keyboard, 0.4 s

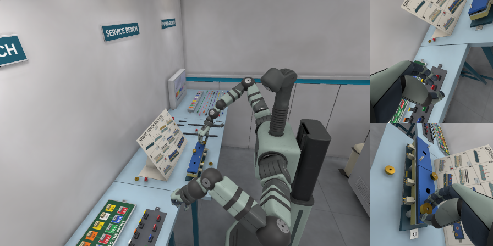R 83 757 1107, 0 100 0, -81 0 -58, 16, tips 11 24 104, 20 54 105, 5 52 105, -9 35 49. L -52 690 553, 0 100 0, 76 0 -65, 24, tips 13 -21 104, 19 -57 105, 5 -57 105, -8 -34 55. Base. Camera 842, -3 48 88, 100 6 0

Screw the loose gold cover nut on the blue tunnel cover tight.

R> e43 x15 ring 0 0 -1
